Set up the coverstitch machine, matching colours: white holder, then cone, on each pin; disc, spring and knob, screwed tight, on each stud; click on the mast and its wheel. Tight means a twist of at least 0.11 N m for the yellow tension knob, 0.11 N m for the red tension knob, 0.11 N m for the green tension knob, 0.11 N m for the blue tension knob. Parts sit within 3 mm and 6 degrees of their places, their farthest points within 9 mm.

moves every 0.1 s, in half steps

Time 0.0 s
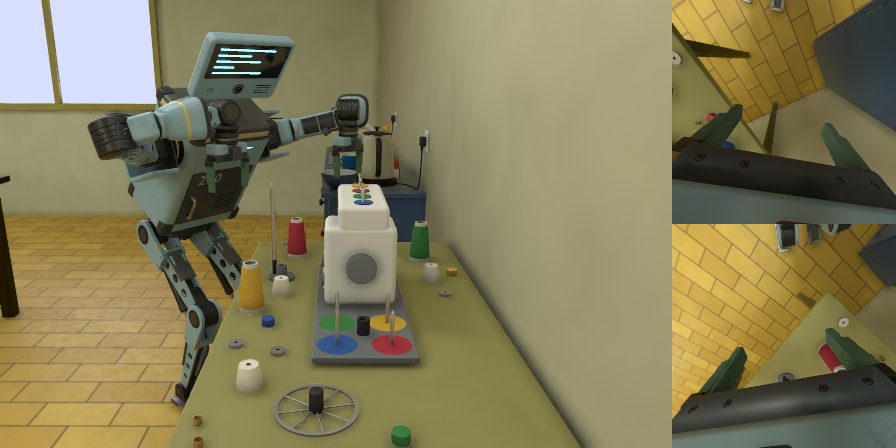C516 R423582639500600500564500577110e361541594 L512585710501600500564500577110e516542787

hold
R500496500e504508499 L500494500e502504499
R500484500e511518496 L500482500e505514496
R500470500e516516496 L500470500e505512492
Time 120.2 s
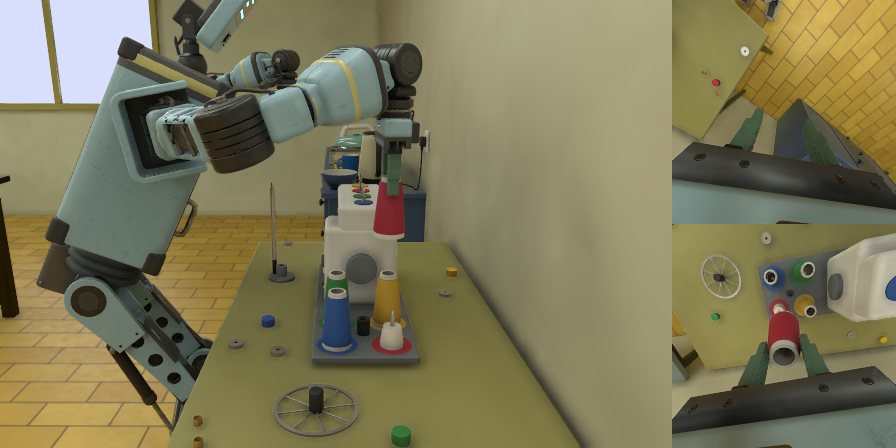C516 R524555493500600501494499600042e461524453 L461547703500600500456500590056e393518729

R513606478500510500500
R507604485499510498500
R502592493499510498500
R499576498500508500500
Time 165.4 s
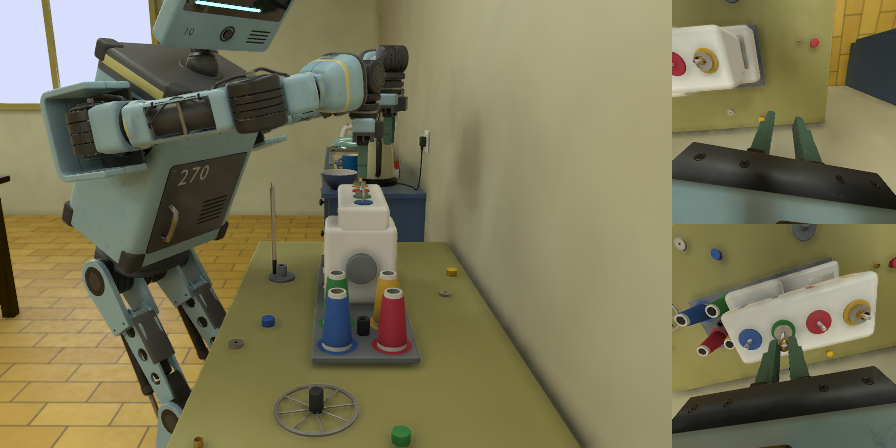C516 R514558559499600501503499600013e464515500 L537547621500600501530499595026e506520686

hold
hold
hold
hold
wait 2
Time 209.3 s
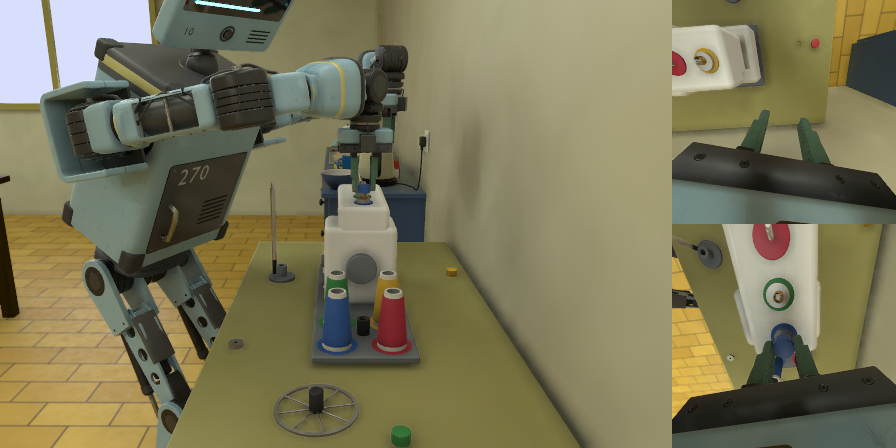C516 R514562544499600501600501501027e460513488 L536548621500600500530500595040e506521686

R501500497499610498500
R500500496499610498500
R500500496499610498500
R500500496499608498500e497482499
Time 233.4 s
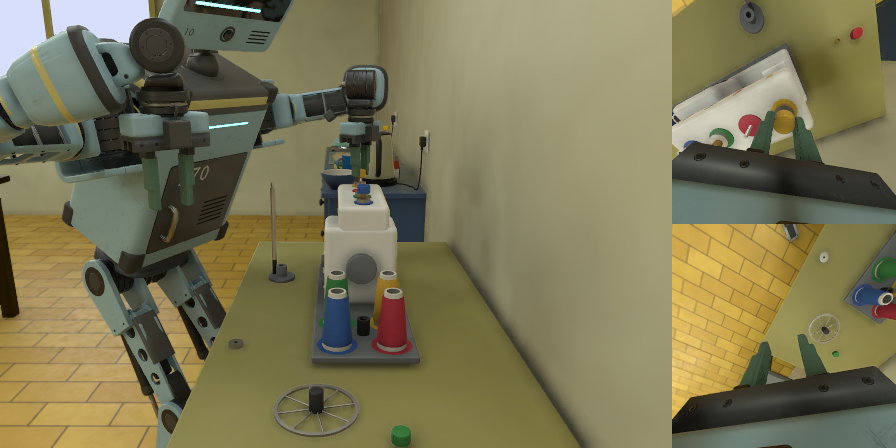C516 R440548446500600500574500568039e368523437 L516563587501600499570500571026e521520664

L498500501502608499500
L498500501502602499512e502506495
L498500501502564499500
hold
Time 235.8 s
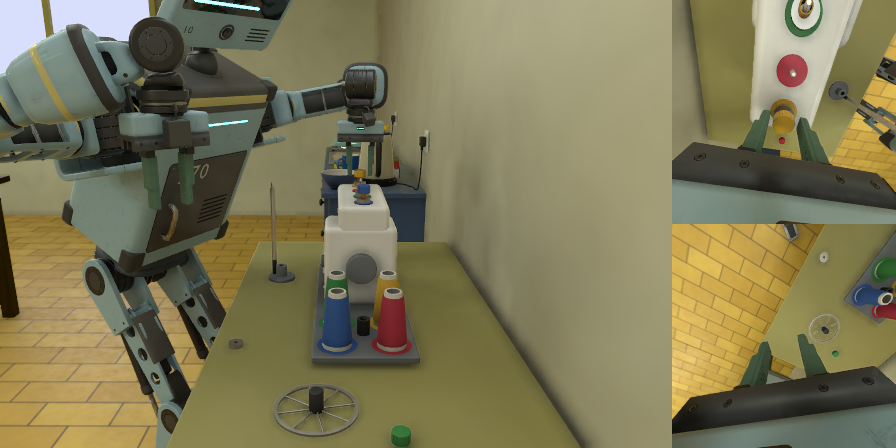C516 R440548446500600500574500568039e368522437 L516563587501600500400501494038e520516664

L500502500500392500500e497492503
L500500500499392498500
L500498500499390498500
L500498500500392500500e496486501
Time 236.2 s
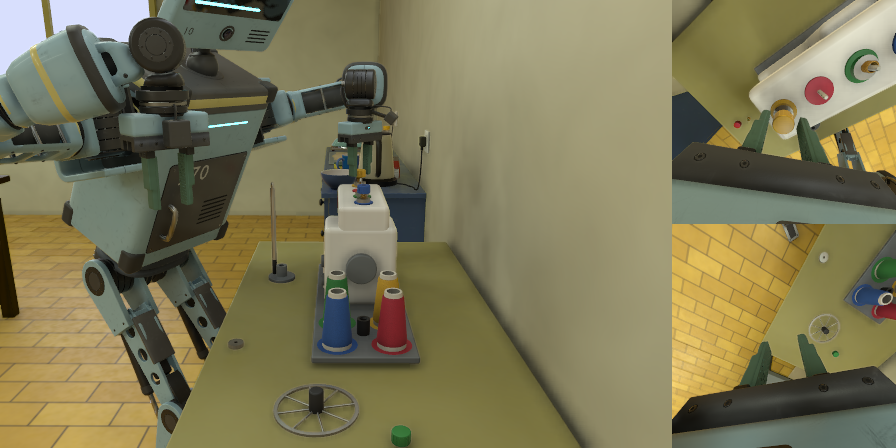C516 R440547446500600500574500568039e368523437 L516563587501600500435501424038e519514664

L500502500500392500500
L500500500500390500500
L500500500500390500500
L500500500500390500500e498492501
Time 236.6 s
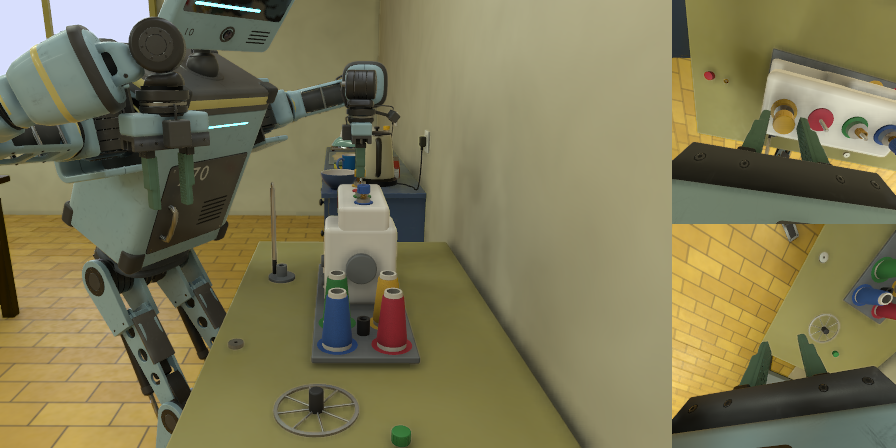C516 R440547446500600500574500568039e369523437 L516563587501600500512500401038e519513664

L500500500500390500500
L498500501500392500500e496488501
L500500500500392500500
L499500498500398500500
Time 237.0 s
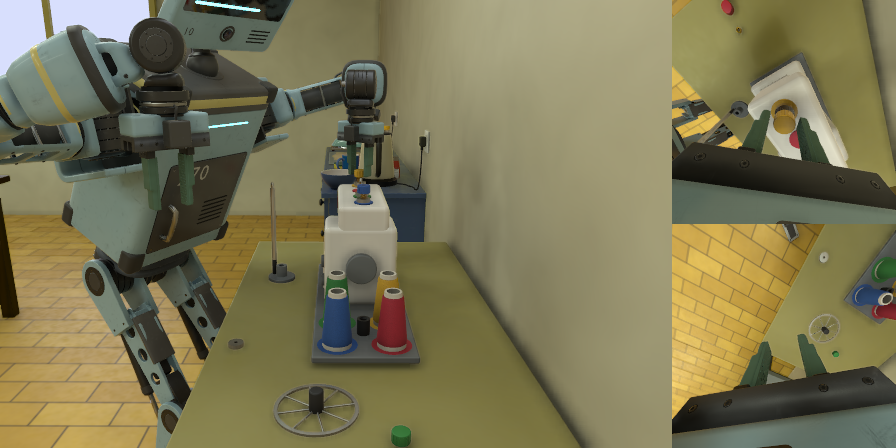C516 R440548446500600500574500568039e368523437 L516563587501600500580499440038e518510665

L500500500500436500500
hold
hold
L500500500500500500462
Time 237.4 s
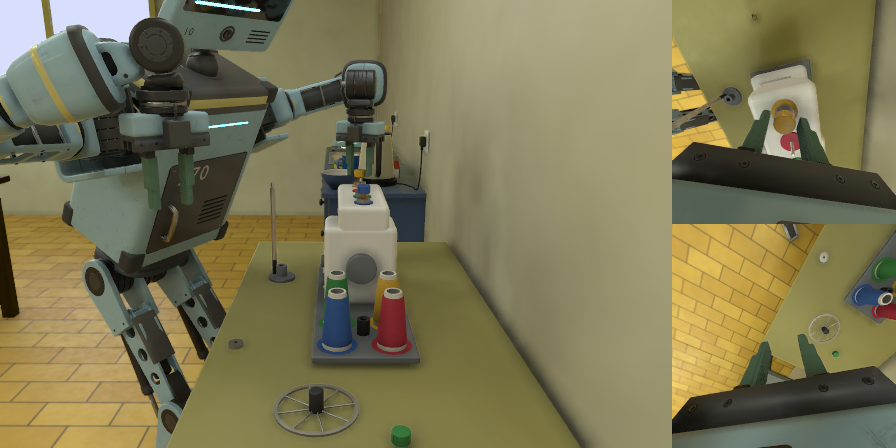C516 R440548446500600500574500568039e368523437 L516563587501600500590499456038e518510665

hold
hold
hold
L498500501500508500500
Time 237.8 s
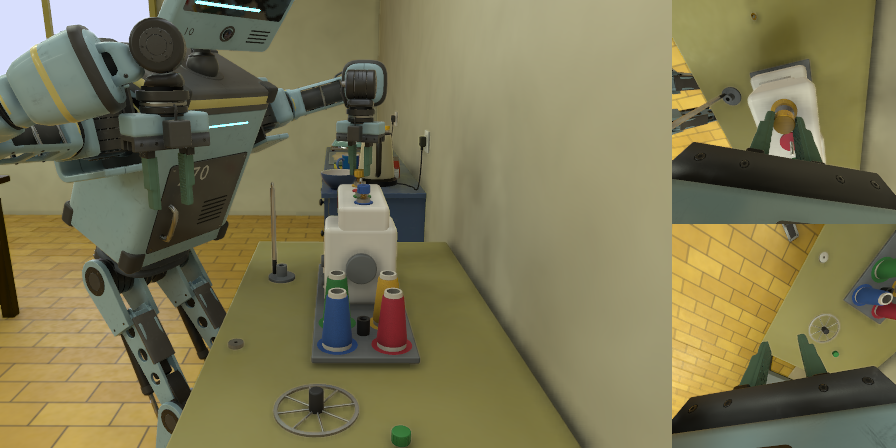C516 R440548446500600500574500568039e368523437 L516563587501600500590499457026e518510665

L498500501500546500500e499498498
L498500501500586500500
L498500501500604500500
L500500500502608499500e504508499
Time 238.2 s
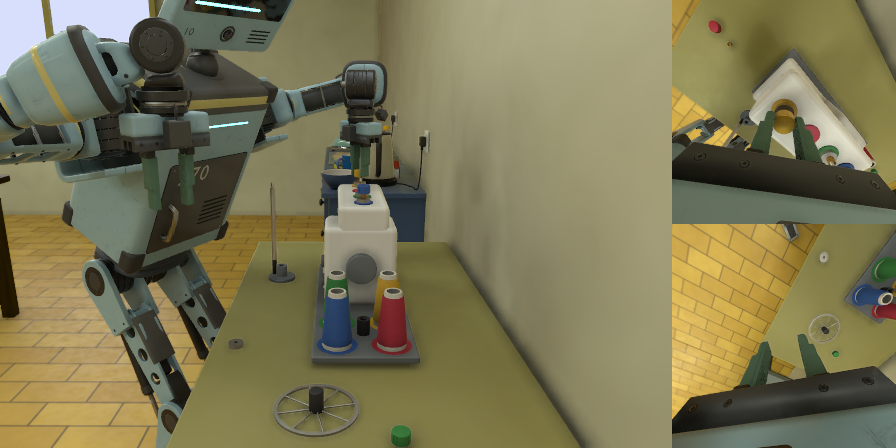C516 R440548446500600500574500568039e368523437 L516563587501600500547499412026e519511665

L500500500502610499500
L500500500500610500500
L500500500500608500500e500502496
L500500500502608499500
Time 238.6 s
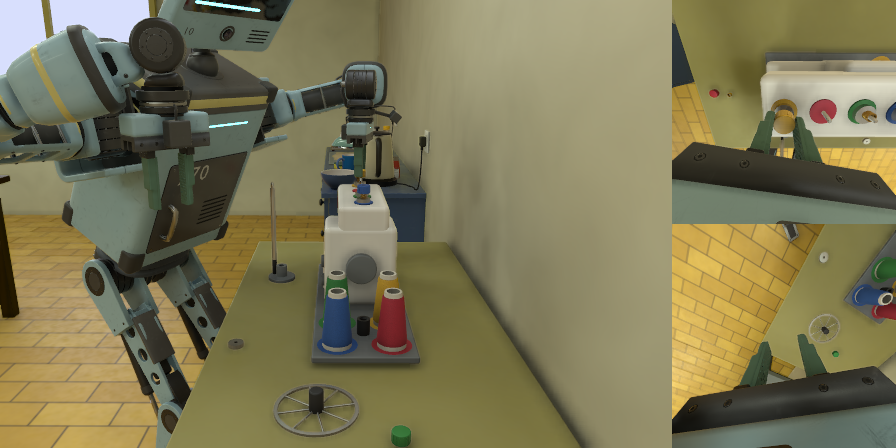C516 R440548446500600500574500568039e368523437 L516563587501600500468500405026e519513665

L500500500502610499500
L500500500502610499500
L499500498502608499500e504508499
L499500498502608499500
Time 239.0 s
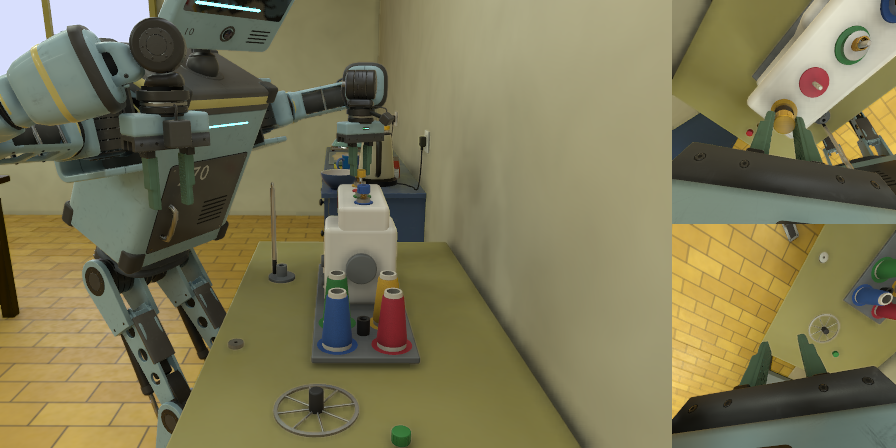C516 R440548446500600500574500568039e368523437 L516563587501600500414500450026e519515665

L499500498502610499500e503504497
L499500498502610499500
L499500498500610500500
L499500498500608500500e501506497
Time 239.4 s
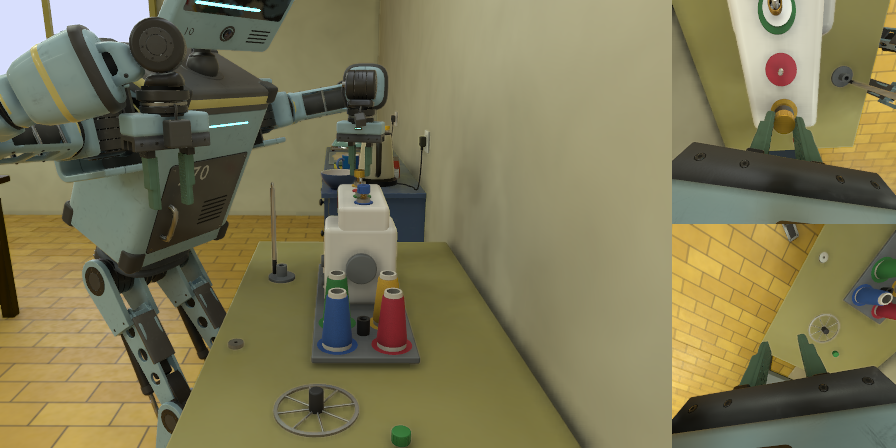C516 R440548446500600500574500568039e368523437 L516563587501600500408501539026e520517664

L499500498500608500500
L497500499500608500500
L497500499500610500500e502504499
L497500499500610500500
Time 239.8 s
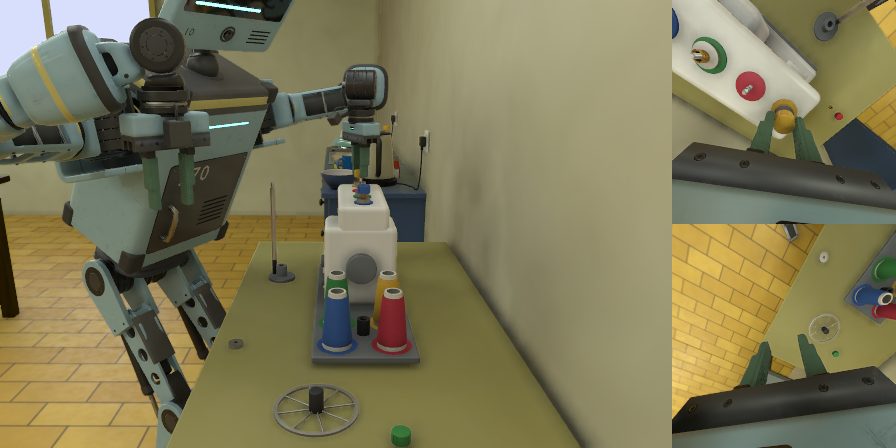C516 R440548446500600500574500568039e368523437 L516563587501600500465500594026e520518664

L497500499500608500500
L497500499500610500500e501504497
L497500499500610500500
L498500501500610500500
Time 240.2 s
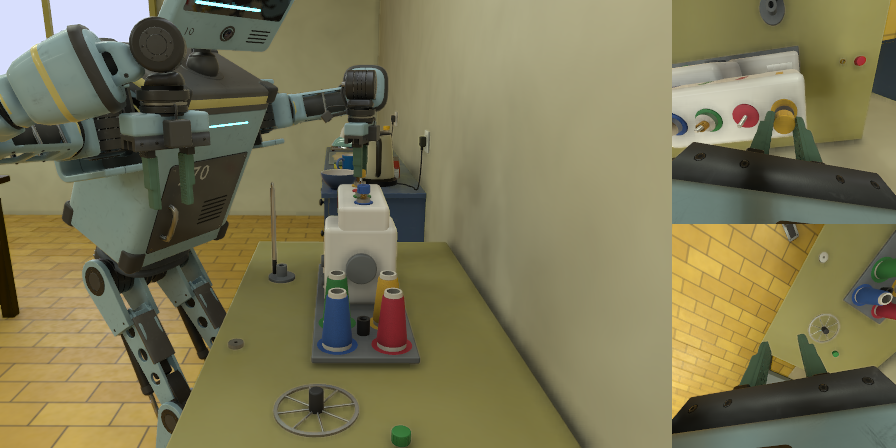C516 R440547446500600500574500568039e368523437 L516563587501600500545500589026e521519664

L498500501500608500500e500504500
L498500501501608502500
L498500501503610501500
L498500501502600499511
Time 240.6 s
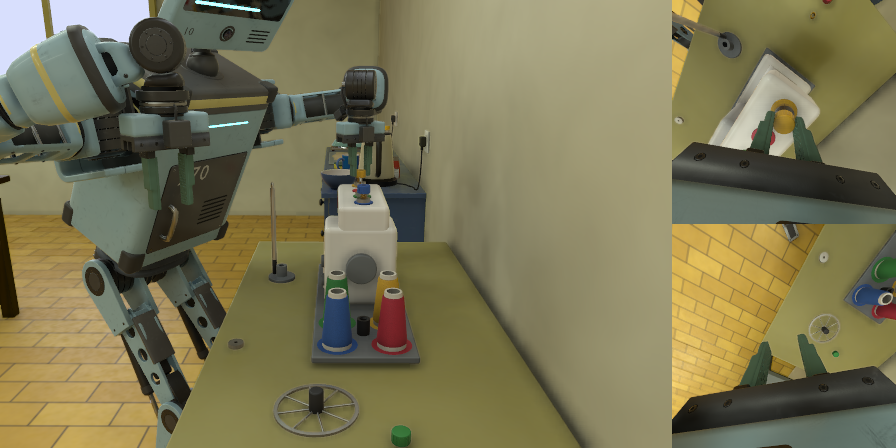C516 R440548446500600500574500568039e368523437 L516563587501600500596499529027e521521663

L498500501500564500500
hold
L500500500503504501500
hold
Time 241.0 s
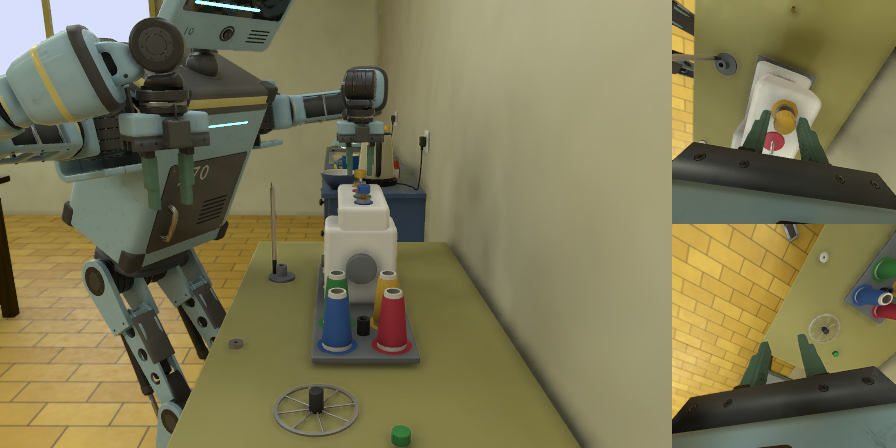C516 R440548446500600500574500568039e368523437 L516563587501600500599499511037e521522663

hold
hold
L500500500499454498500e498488505
L500500500499408498500
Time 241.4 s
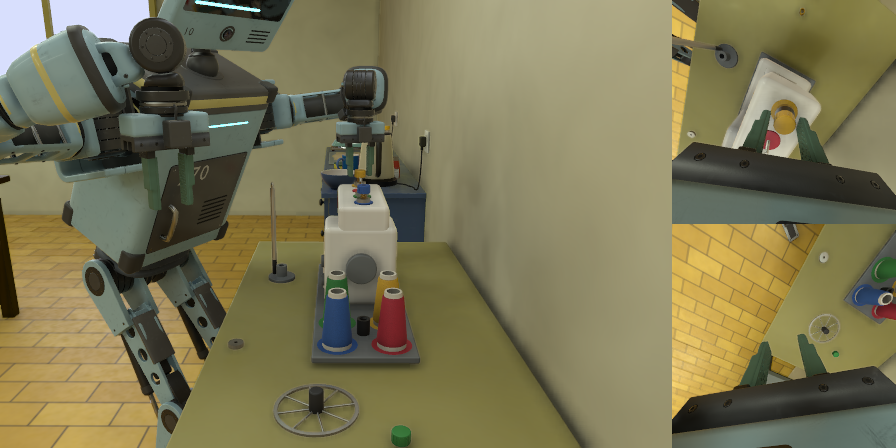C516 R440548446500600500574500568039e368523437 L516563587501600500594499533037e521521663

L500500500500392500500
L500500500498392501500
L500500500498390501500e497490503
L500500500500390500500
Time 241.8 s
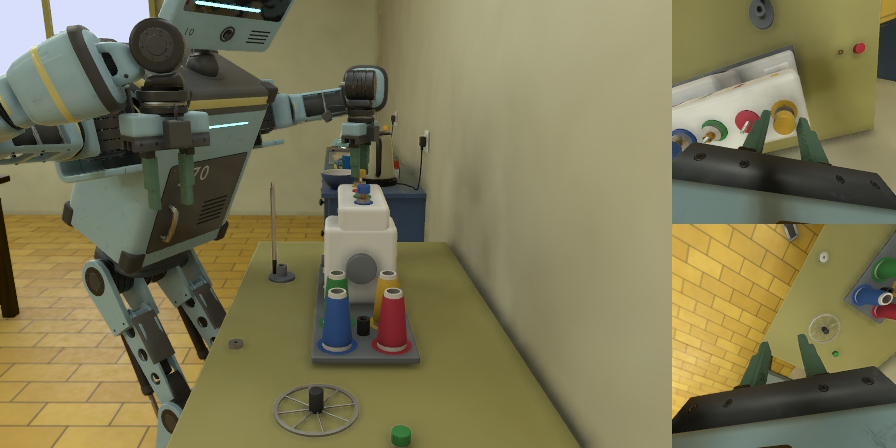C516 R440548446500600500574500568039e368523437 L516563587501600500540500592037e521520664

L500500500500392500500
L500500500500392500500
L500500500500392500500e498488501
L500500500500392500500
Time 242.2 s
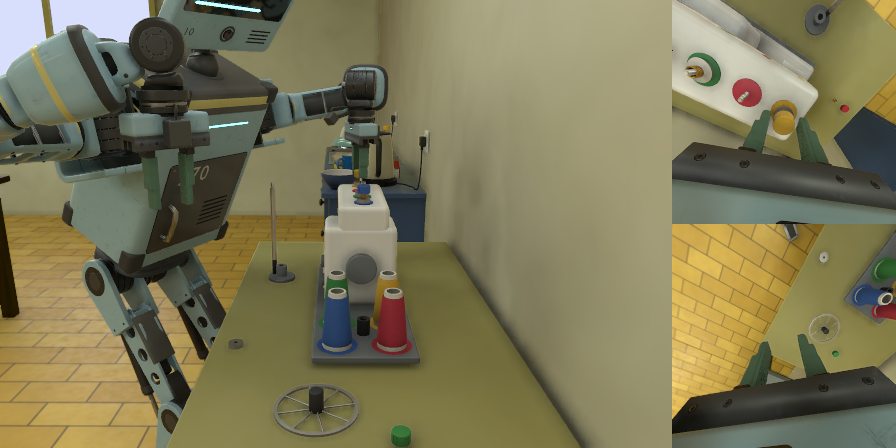C516 R440547446500600500574500568039e368523437 L516563587500600500461500592037e520518664

L500500500499392498500
L500500500499392498500
L500498500500392500500e499488503
L500500500500390500500
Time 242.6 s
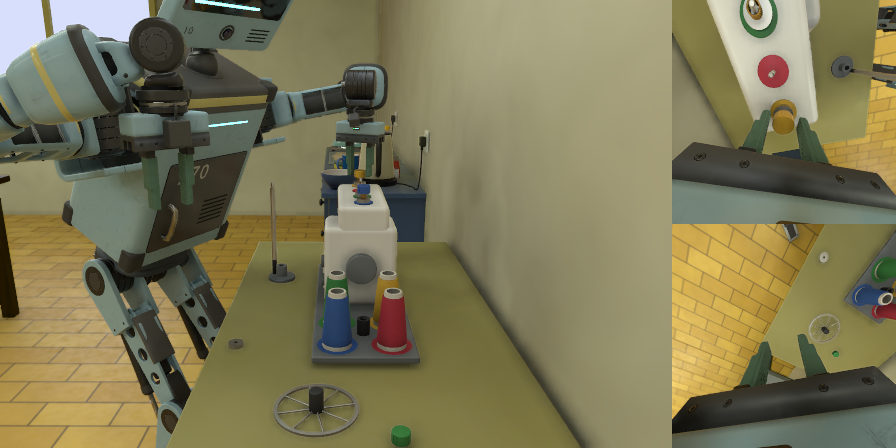C516 R440547446500600500574500568039e368522437 L516563587501600500406501535037e520517664

L500500500500392500500
L500502500500392500500e496494501
L500500500499390498500
L500500500499392498500
